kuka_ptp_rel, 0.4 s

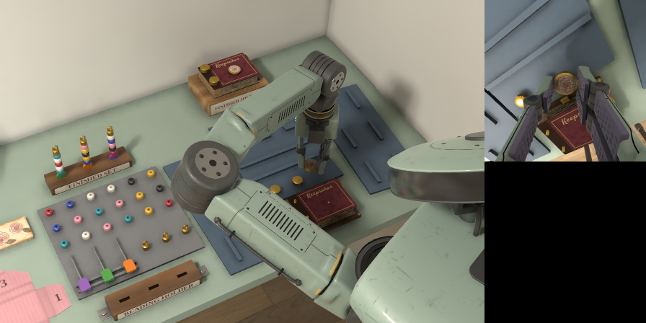R joints -17 110 90 109 72 84 -37, 585 -297 63, 0 0 -100, -82 -57 0, 28. Torso joints 619. Base. Camera -27 693 1328, 42 -52 -74, -76 -64 2

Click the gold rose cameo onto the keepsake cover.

PTP_REL {A1 -6.15, A2 -3.52, A3 -7.15, A4 14.48, A5 1.29, A6 3.15, A7 -1.00}
GRIP(18.3)
